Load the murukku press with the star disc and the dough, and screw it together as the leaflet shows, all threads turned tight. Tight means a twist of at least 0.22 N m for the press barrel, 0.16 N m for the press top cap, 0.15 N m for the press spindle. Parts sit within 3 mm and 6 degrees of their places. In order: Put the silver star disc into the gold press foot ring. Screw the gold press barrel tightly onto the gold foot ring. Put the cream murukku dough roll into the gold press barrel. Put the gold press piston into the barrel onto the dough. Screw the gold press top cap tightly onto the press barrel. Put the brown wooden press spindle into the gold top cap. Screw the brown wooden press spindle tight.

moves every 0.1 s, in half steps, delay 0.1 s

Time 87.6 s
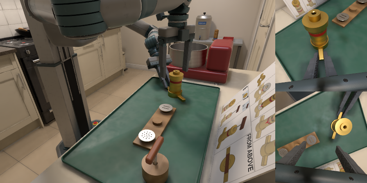C528 R530564398500600501587499549099e467503346 L534600441526573437408500461017e522550569

R443500340498468501500
R445504339500466500500e393490449
R446510341500466500500
R446512341498466501500
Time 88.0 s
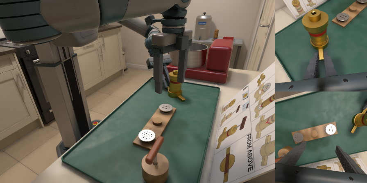C528 R522565371500600501576499565099e447503334 L534600441526573437408500461017e523550569

R444514342498468501500
R444514342498468501500
R445516343498468501500
R448524351497468499500e442500488
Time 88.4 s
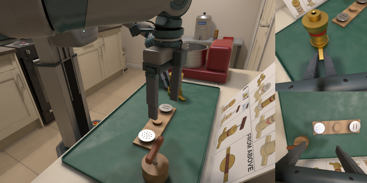C528 R513568343500600501562500578099e431502329 L534600441526573437408500461017e523551569

R453530366497468499500e454500492
R468524410
R483512455497488499500
R496502489
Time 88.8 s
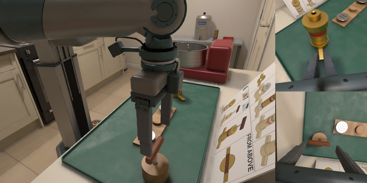C528 R506572322500600501549500587099e421502327 L534600441526573437408500461017e522550569

hold
hold
R499498503500500500500
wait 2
R495520504
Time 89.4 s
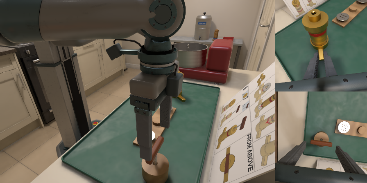C528 R506573322500600500548500588099e420502327 L534600441526573437408500461017e522550569

R493544505
R493556505
R495552504
R497532503
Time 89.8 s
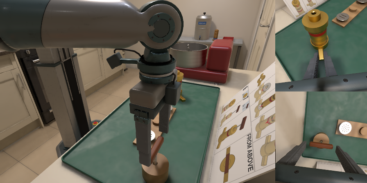C528 R505579322500600500548500588099e420504327 L534600441526573437408500461017e522550569

hold
hold
hold
R499496503500500500460
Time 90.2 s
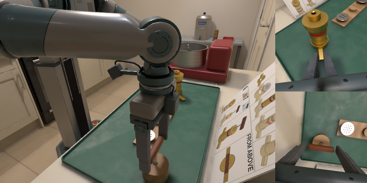C528 R505583322500600500548500588099e420505327 L534600441526573437408500461017e522550569

R499496503500500500460
R499496503500500500460
R499498503500500500490
R499490503500500500490
R499458503500500500490
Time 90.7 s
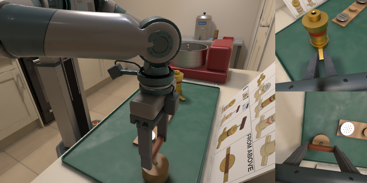C528 R505583322500600500548500588083e420505327 L534600441526573437408500461017e522550569

R500420506500498500500
R508398527500486500500
R517398556500472500500
R529420594500452500500
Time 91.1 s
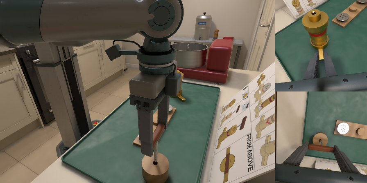C528 R506571324500600500545500590083e420503327 L534600441526573437408500461017e522550569

R541442624500438500500e559482510
R546458643501428502500
R548462649501424502500
R549462651500422500500
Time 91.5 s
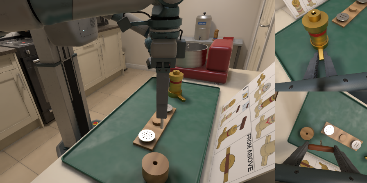C528 R512561344500600500510500599083e427499328 L534600441526573437408500461017e522550569

R549462651500422500500
R549464651500424500500
R549468651502424499500
R549472652502424499500e608490549
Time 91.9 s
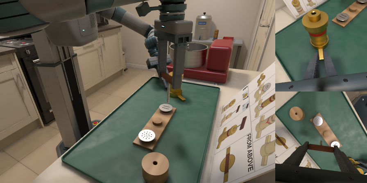C528 R521555369500600499465501594083e442498332 L534600441526573437408500461017e522550568

R549474652502422499500e614488559
R547476653500422500500e613488566
R549478652500422500500e614490574
R549478652500424500500
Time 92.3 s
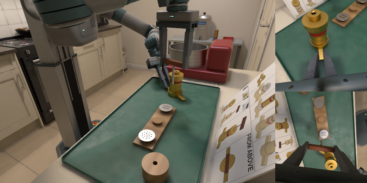C528 R529552395500600499427500569083e461497341 L534600441526573437408500461017e522550568

R549480651502424499500
R544492644502424499500
R540506628502428499500
R526510586500448500500
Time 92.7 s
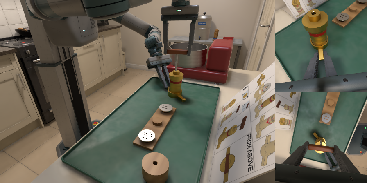C528 R537549419500600500405500530083e479495356 L534600441526573437408500461017e523550568

R513506544
hold
hold
R498498501502500499500
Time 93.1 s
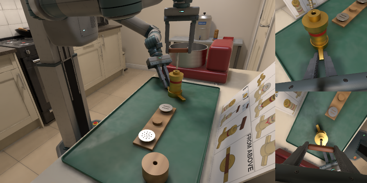C528 R540551427500600499401500513083e486496363 L534600441526573437408500461017e523550568

hold
hold
R497502499
R495508498
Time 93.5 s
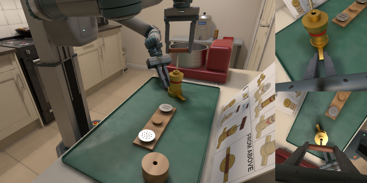C528 R540551428500600500401500513083e486496363 L534600441526573437408500461017e523550568

R496516500
R496518500
R498514501
hold
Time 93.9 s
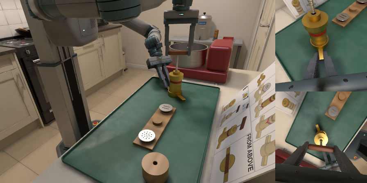C528 R540553427500600500401500513083e486497363 L534600441526573437408500461017e523550568

hold
hold
R499508503
R499516503500508500500
R499518503500546500500
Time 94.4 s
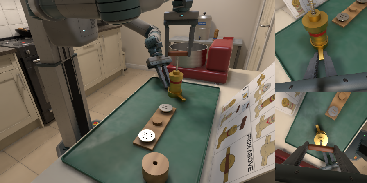C528 R540554427500600500401500513083e486498363 L534600441526573437408500461017e523550568

R498510501500590500500
R498502501499624498500
R498500501500634500500e500500500
R498500501500604500500
